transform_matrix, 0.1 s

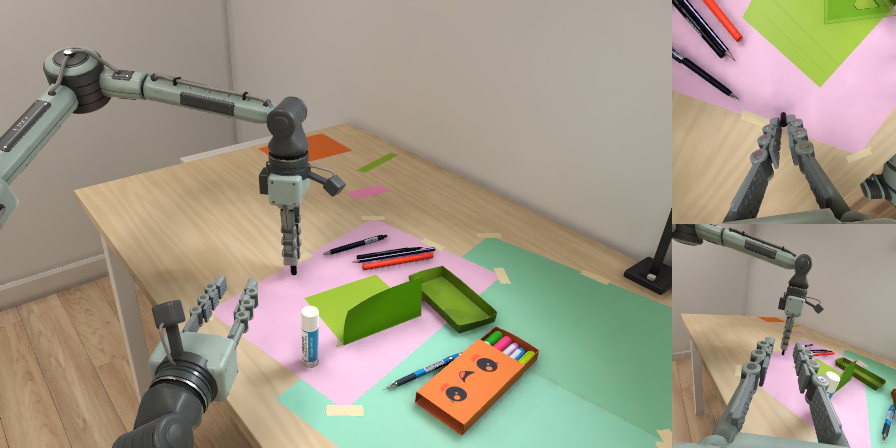R 413 298 135, 0 100 0, 100 0 0, 30. L 436 537 46, 0 0 -100, 0 -100 0, 10. Camera 631 -272 589, -13 85 -51, 99 15 1
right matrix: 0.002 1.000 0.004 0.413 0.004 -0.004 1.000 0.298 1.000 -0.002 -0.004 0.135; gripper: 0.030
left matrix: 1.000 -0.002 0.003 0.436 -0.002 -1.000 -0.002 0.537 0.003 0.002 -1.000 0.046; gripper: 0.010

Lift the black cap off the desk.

right matrix: 0.002 1.000 0.004 0.414 0.004 -0.004 1.000 0.303 1.000 -0.002 -0.004 0.135
left matrix: 1.000 -0.002 0.004 0.435 -0.002 -1.000 -0.002 0.536 0.004 0.002 -1.000 0.063; gripper: 0.000
